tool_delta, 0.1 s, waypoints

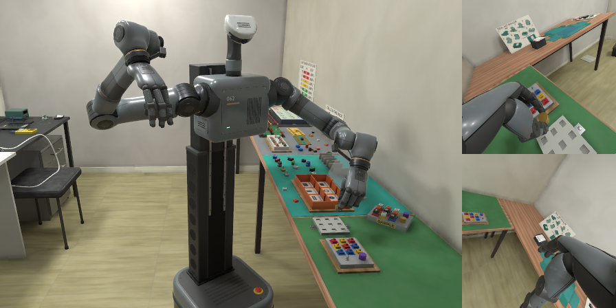R -191 211 871, 0 100 0, 57 0 -82, 96, tips 17 -13 122, 29 106 123, 6 107 125, -18 107 121. L 379 536 1010, -25 96 11, 13 -8 99, 7, tips 17 -30 124, 25 -61 125, 6 -45 68, -13 -42 60. Base. Camera 644, 1 34 94, 100 -2 0

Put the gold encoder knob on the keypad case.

R500499498500500500500 L501501499500500499493t502496500i500505499m500500500r500500500 B542498439
